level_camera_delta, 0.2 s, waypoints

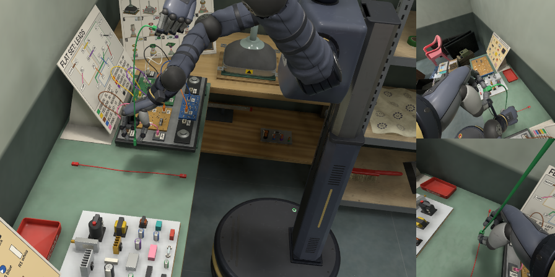R -159 968 1110, -5 95 -32, -99 0 13, 13, tips 15 27 124, 15 66 126, 6 44 74, -10 40 66, -21 39 59. L -85 604 1098, -42 91 4, 9 0 100, 2, tips 18 -34 107, 18 -57 107, 7 -45 62, -10 -43 56, -22 -42 51. Base. Camera 1899, 5 65 76, 100 -7 0

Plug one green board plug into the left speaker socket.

R501500500500499500494t500503500i501493499m500500500r500500499l501500500 L500500500500500500498t500494497i501506497m500500500r500500500l501501501 B500500500
